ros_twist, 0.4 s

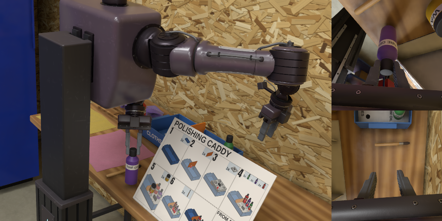R 472 -312 221, 0 21 -98, 100 0 0, 40. L 133 -32 134, -29 -37 -88, 79 -61 0, 24. Base. Camera -707 -1033 846, 64 66 -39, 74 -67 8

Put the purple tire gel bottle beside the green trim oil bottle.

right_twist: {linear: {x: 0.000, y: 0.000, z: 0.000}, angular: {x: 0.00, y: 0.00, z: 0.00}}
right_gripper: {position: 0.040}
left_twist: {linear: {x: 0.098, y: 0.044, z: 0.068}, angular: {x: -0.01, y: 0.00, z: 0.40}}
left_gripper: {position: 0.000}
cmd_vel: {linear: {x: 0.000, y: 0.000}, angular: {z: 0.000}}
